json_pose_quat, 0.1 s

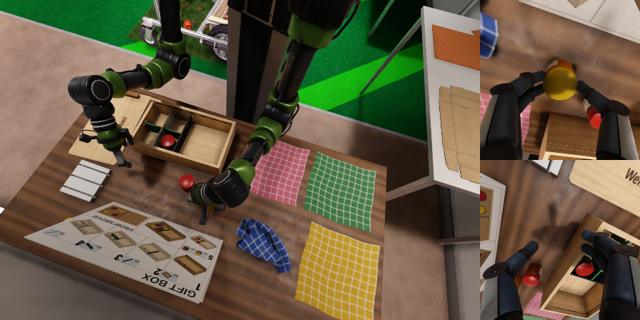R 514 -114 130, -1 1 -100, -66 -75 0, 66, tips 0 -42 145, 12 41 146, -12 40 146. L 482 200 62, 0 0 -100, 46 -89 0, 43, tips 0 32 145, 12 -29 146, -12 -29 146. Base. Camera 590 344 813, -38 -18 -91, -57 82 7
{"right": {"position": [0.514, -0.114, 0.130], "rotation": [0.002, -0.935, 0.355, 0.005], "gripper": 0.066, "thumb": [0.000, -0.042, 0.145], "index": [0.012, 0.041, 0.146], "middle": [-0.012, 0.040, 0.146]}, "left": {"position": [0.482, 0.200, 0.062], "rotation": [0.000, -0.972, -0.235, 0.000], "gripper": 0.043, "thumb": [0.000, 0.032, 0.145], "index": [0.012, -0.029, 0.146], "middle": [-0.012, -0.029, 0.146]}, "base": [0.000, 0.000, 0.000]}

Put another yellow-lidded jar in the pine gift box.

{"right": {"position": [0.575, -0.131, 0.131], "rotation": [0.000, -0.917, 0.400, 0.001], "thumb": [0.000, -0.043, 0.145], "middle": [-0.012, 0.041, 0.146]}, "left": {"gripper": 0.028, "thumb": [0.000, 0.017, 0.141], "index": [0.012, -0.017, 0.143], "middle": [-0.012, -0.017, 0.143]}}
